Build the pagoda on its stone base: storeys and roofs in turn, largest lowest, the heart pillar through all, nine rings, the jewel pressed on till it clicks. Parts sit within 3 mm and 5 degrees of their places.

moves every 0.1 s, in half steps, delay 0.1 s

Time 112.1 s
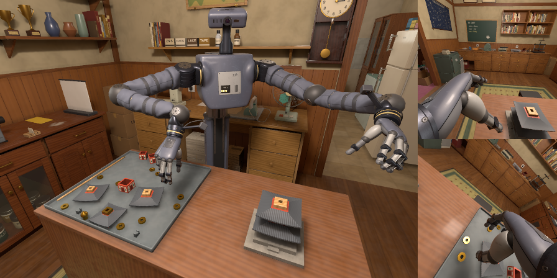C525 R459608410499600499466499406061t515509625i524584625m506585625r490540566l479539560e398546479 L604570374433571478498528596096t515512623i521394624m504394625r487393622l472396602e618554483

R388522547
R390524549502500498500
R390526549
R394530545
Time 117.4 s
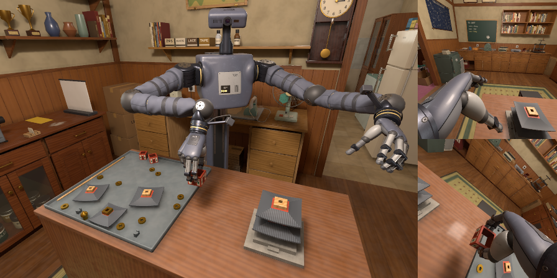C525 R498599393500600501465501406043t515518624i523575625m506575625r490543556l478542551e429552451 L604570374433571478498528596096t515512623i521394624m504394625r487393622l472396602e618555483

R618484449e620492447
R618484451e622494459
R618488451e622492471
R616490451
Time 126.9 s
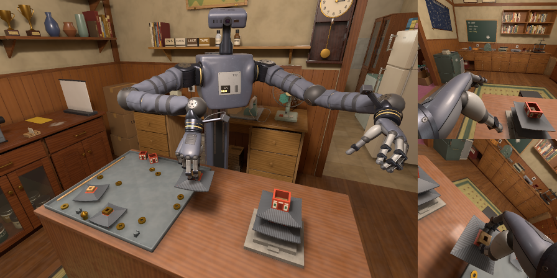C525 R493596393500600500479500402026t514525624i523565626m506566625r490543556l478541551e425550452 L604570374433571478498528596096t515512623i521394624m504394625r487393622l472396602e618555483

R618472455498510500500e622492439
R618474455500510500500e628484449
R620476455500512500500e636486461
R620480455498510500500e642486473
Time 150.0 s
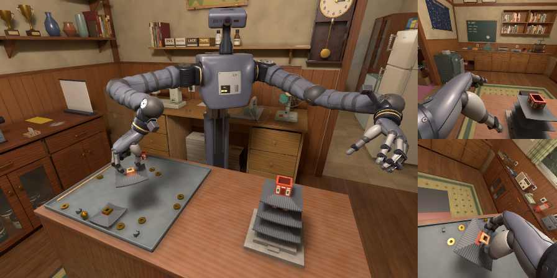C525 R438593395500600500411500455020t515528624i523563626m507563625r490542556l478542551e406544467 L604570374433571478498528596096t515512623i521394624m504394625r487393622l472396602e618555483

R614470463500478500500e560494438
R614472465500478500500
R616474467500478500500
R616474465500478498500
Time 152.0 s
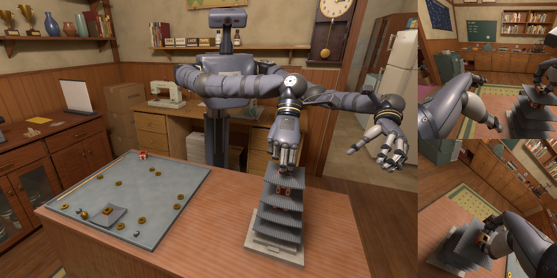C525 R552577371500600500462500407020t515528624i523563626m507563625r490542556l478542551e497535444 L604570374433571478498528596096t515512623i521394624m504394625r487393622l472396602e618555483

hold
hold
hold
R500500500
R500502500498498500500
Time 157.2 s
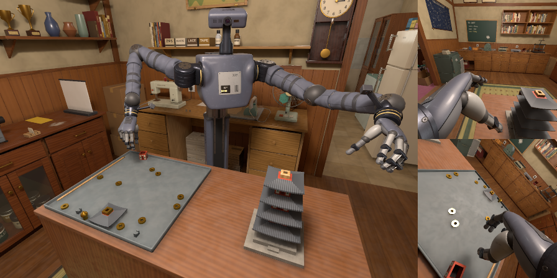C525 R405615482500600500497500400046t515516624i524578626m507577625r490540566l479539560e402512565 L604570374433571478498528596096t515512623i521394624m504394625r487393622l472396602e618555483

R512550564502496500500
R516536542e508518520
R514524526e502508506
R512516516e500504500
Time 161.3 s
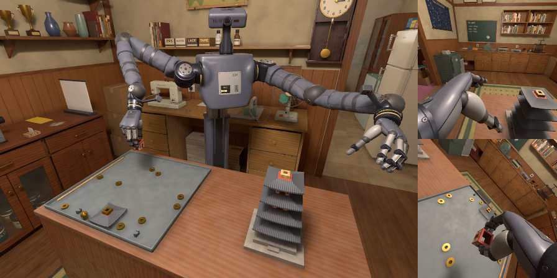C525 R427592444500600501487501401031t515523624i523569626m506569625r490542556l478542551e393501526 L604570374433571478498528596096t515512623i521394624m504394625r487393622l472396602e618555483

R585456411498506500500
R587462413498506500500
R581468423498506500500
R572472433498506500500
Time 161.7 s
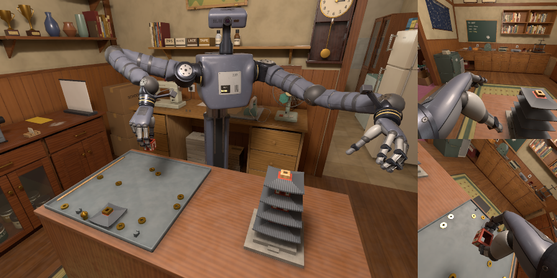C525 R444584427500600500483501401031t515523624i523569626m506569625r490542556l478542551e388525502 L604570374433571478498528596096t515512623i521394624m504394625r487393622l472396602e618555483

R576474437500506500500e541666376
R588474431500506500500e575634365
R607468421498504502500e607600353
R611474425500506502500e619564369
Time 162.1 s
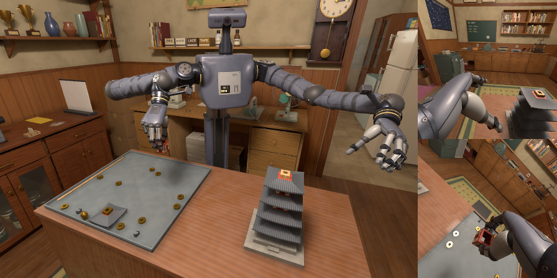C525 R462578412501600500479501402031t515523624i523569626m506569625r490542556l478542551e404555473 L604570374433571478498528596096t515512623i521394624m504394625r487393622l472396602e618555483

R608478429500506502500e619534391
R608478433498506502500e619514407
R608480437498506500500e617500423
R610484437498506500500
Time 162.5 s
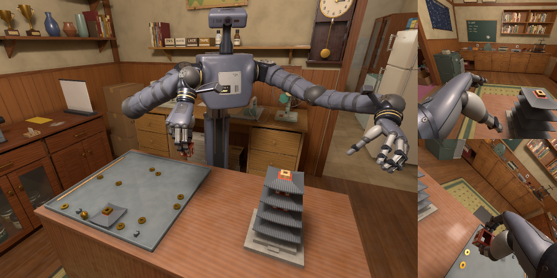C525 R486573397500600501474501403031t515523624i523569626m506569625r490542556l478542551e431559451 L604570374433571478498528596096t515512623i521394624m504394625r487393622l472396602e618555483

R612488439498506500500
R614490443498506500500
R616492445498506498500
R618494449498506498500
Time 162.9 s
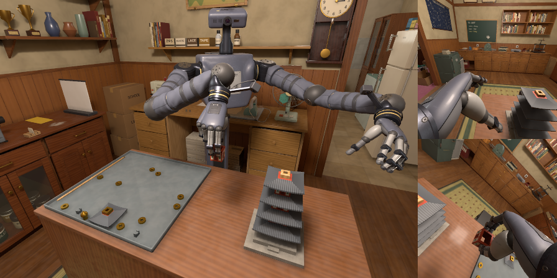C525 R511570383499600501469501405031t515523624i523569626m506569625r490542556l478542551e458554442 L604571374433571478498528596096t515512623i521394624m504394625r487393622l472396602e618555483

R616496455498506498500
R614500461498506498500
R606504467498506500500
R590504475
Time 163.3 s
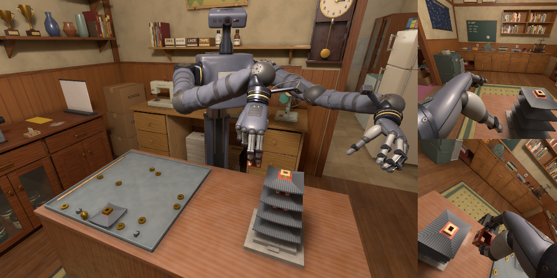C525 R540569373499600501464501407031t515523624i523569626m506569625r490542556l478542551e486545442 L604570374433571478498528596096t515512623i521394624m504394625r487393622l472396602e618555483

R568506482498502498500e578460519
R546512490e548468514
R524510494e524482508
R508506496
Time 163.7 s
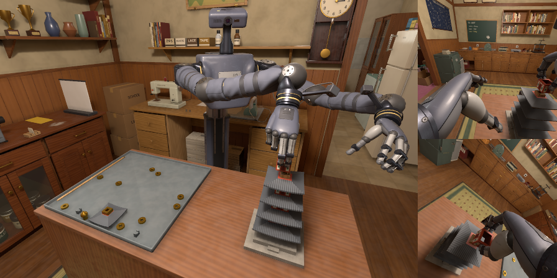C525 R551571371500600501463500407031t515523624i523569626m506569625r490542556l478542551e499538446 L604570374433571478498528596096t515512623i521394624m504394625r487393622l472396602e618554483

hold
hold
hold
hold
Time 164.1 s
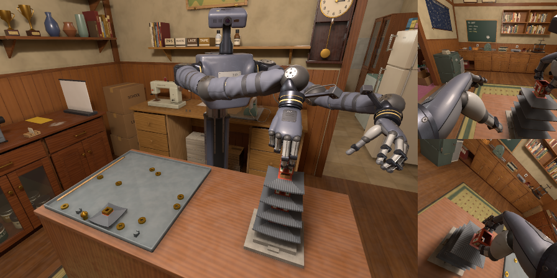C525 R552571371500600500463500407031t515523624i523569626m506569625r490542556l478542551e499538446 L604570374433571478498528596096t515512623i521394624m504394625r487393622l472396602e618554483

R500502500
R500506498498498498500
R500510500e490502494
R498510500500500500500e492498498
R498508500e496496498
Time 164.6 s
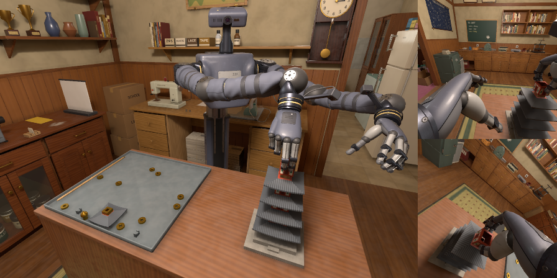C525 R551573371501600500464500407031t515523624i523569626m506569625r490542556l478542551e498538445 L604571374433571478498528596096t515512623i521394624m504394625r487393622l472396602e618554483

R500510500e496496498
R500508500
R500508500
R500508500
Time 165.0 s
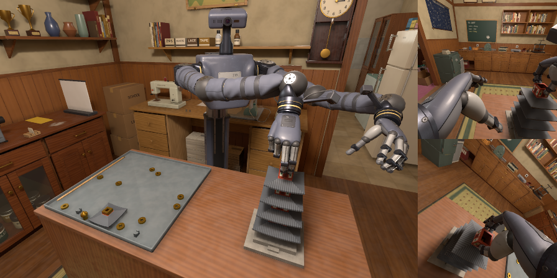C525 R552575371501600500464500407031t515523624i523569626m506569625r490542556l478542551e497538445 L604570374433571478498528596096t515512623i521394624m504394625r487393622l472396602e618555483

R500508502e496496498
hold
hold
R500502500
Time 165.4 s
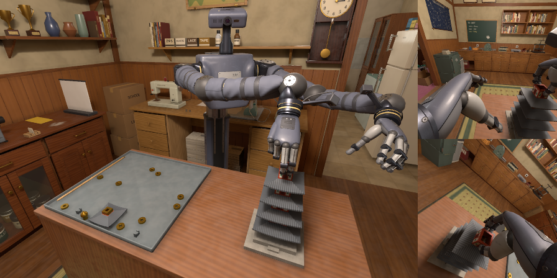C525 R552576371501600500464500407031t515523624i523569626m506569625r490542556l478542551e497538445 L604570374433571478498528596096t515512623i521394624m504394625r487393622l472396602e618554483

hold
R500500500t500512498i500494499m500495499
Rt500501500i500499500m500499500
R500498500t500499500i500501500m500501500
R500496500t500498500i499503500m500503500e498488498
R498488500t500497500i500504500m500504500e496484498
R494470502t500494500i500507500m500507500r500499502l500499501e494484498
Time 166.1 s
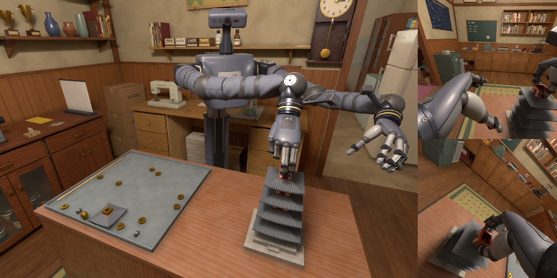C525 R551574371501600500464500407038t515519625i523573626m507573626r490542556l478542551e496536444 L604570374433571478498528596096t515512623i521394624m504394625r487393622l472396602e618555483

R480462504t500495500r500499504l500498504e476484492
R450468508t500498500l501497504e432492482
R418482511r500499506l501499505
R392498515r500499505
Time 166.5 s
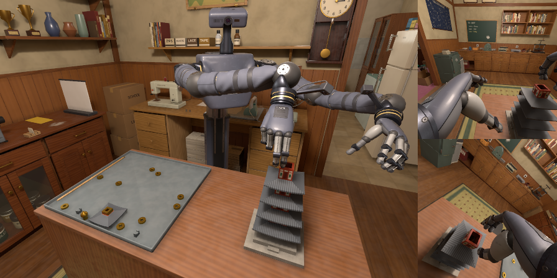C525 R538568373501600499464499407046t515516625i523577626m507577626r490541562l479539556e483535441 L604570374433571478498528596096t515512623i521394624m504394625r487393622l472396602e618554483

R378510517r500499505l500500503
R376516517r500500502
R376520519r500500502l500500502e376518511
R376526519e376514523
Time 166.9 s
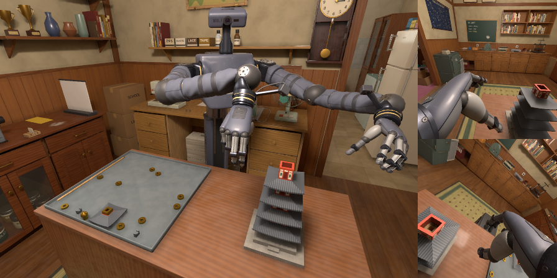C525 R514571376501600499464499407046t515516625i523577626m507577626r490540565l478539558e454540440 L604570374433571478498528596096t515512623i521394624m504394625r487393622l472396602e618554483

R378528519
R378532517
R380534517
R380536519
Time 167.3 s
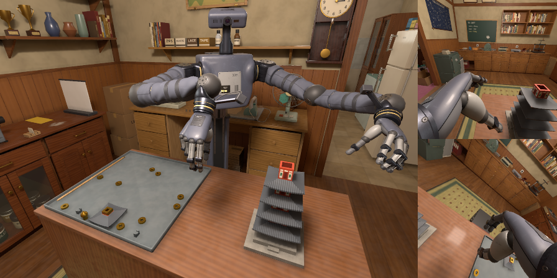C525 R483580380501600499464500407046t515516625i523577626m507577626r490540566l478539559e429544449 L604570374433571478498528596096t515512623i521394624m504394625r487393622l472396602e618554483

R380538519
R382540517
R384542517
R384546517
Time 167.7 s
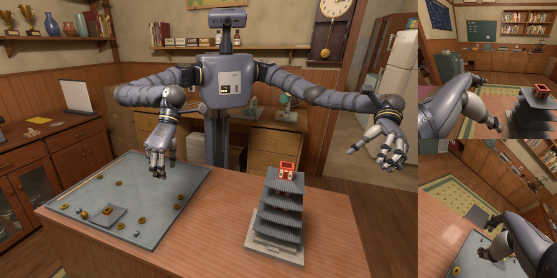C525 R460588383501600500464500407046t515516625i523577626m507577626r490540566l478539559e410547463 L604570374433571478498528596096t515512623i521394624m504394625r487393622l472396602e618554483

R384548517500500502500
R386550517
R388554517
R390560515
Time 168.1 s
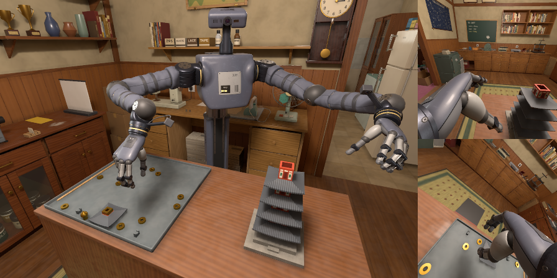C525 R435599387500600500464500407046t515516625i523577626m507577626r490540566l478539559e398545478 L604570374433571478498528596096t515512623i521394624m504394625r487393622l472396602e618555483

R396564515
R402570515500500500500
R414572513
R436570510
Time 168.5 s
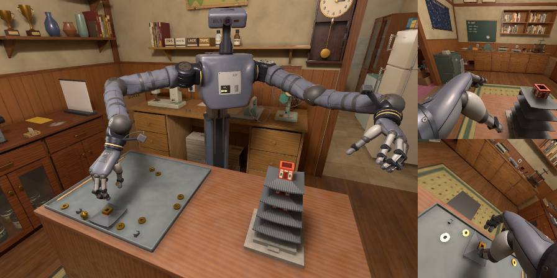C525 R413614390500600500464500407046t515516625i523577626m507577626r490540566l478539559e393544486 L604570374433571478498528596096t515512623i521394624m504394625r487393622l472396602e618555483

R458562506
R478550504
R492534502
hold
